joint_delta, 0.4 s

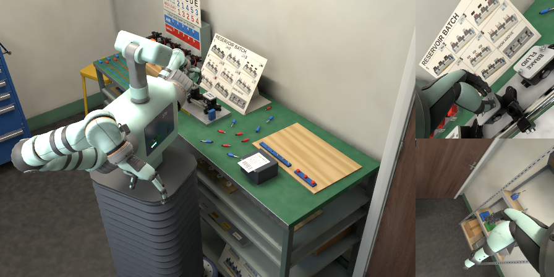R joints 44 126 -10 98 150 -95 42, 353 -433 505, 0 0 -100, 100 0 0, 81, tips 13 -10 103, 18 89 104, 3 90 105. L joints -41 12 98 109 90 -105 18, -149 645 126, -3 0 -100, -39 -92 1, 17, tips 12 -24 104, 20 -54 105, 6 -54 105. Torso joints 310. Base. Camera 901 -1059 1284, -40 69 -60, 88 48 -4

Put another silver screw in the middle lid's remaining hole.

R498500501500500500500500 L480535458582538460609501t500500500i500500500m500500500 B500500500
